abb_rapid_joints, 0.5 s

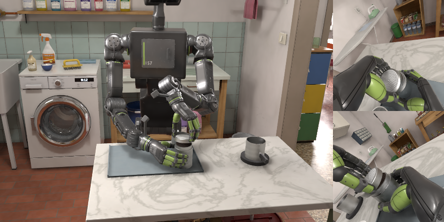R joints 22 0 -27 65 91 -33 -3, 530 110 64, -9 98 -19, 100 9 0, 66, tips 16 8 125, 21 88 126, 4 89 125, -13 88 122, -27 87 110. L joints 36 5 -40 100 -16 -113 78, 524 109 132, 15 -3 -99, -65 -75 -7, 66, tips 15 -6 125, 21 -86 126, 4 -87 125, -12 -81 121, -28 -82 109. Torso joints 463. Base. Camera 1749 23 683, -94 1 -34, 1 100 2
T_ROB_R: MoveAbsJ [22.1,-0.1,-26.9,64.9,91.5,-33.4,-2.6], vmax, fine, tool0;
T_ROB_R: g_MoveTo 66.0;
T_ROB_R: Set_thumb [16.4,7.8,124.6];
T_ROB_R: Set_index [20.8,88.5,125.9];
T_ROB_R: Set_middle [4.0,89.1,125.2];
T_ROB_R: Set_ring [-12.6,88.5,121.6];
T_ROB_R: Set_little [-27.4,86.6,109.5];
T_ROB_L: MoveAbsJ [36.3,5.2,-39.7,99.6,-15.5,-113.2,78.2], vmax, fine, tool0;
T_ROB_L: g_MoveTo 65.8;
T_ROB_L: Set_thumb [15.1,-5.9,124.6];
T_ROB_L: Set_index [21.2,-86.2,125.5];
T_ROB_L: Set_middle [3.6,-87.1,125.5];
T_ROB_L: Set_ring [-12.2,-81.3,121.4];
T_ROB_L: Set_little [-27.8,-82.2,109.0];
Set_torso [462.7];
Set_base [0.0,0.0,0.0];

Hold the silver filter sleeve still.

T_ROB_R: MoveAbsJ [22.1,-0.1,-26.9,64.8,91.5,-33.4,-2.5], vmax, fine, tool0;
T_ROB_R: g_MoveTo 51.2;
T_ROB_R: Set_thumb [16.8,43.8,117.5];
T_ROB_R: Set_index [20.0,70.8,125.1];
T_ROB_R: Set_middle [4.7,75.3,123.3];
T_ROB_R: Set_ring [-12.6,82.8,121.7];
T_ROB_R: Set_little [-27.5,86.7,109.5];
T_ROB_L: MoveAbsJ [37.0,4.6,-39.3,96.0,-15.1,-111.4,78.2], vmax, fine, tool0;
T_ROB_L: g_MoveTo 50.8;
T_ROB_L: Set_thumb [15.7,-43.7,117.7];
T_ROB_L: Set_index [20.0,-65.3,123.5];
T_ROB_L: Set_middle [4.5,-74.2,123.5];
T_ROB_L: Set_ring [-11.9,-77.7,121.7];
Set_base [0.0,0.1,0.0];
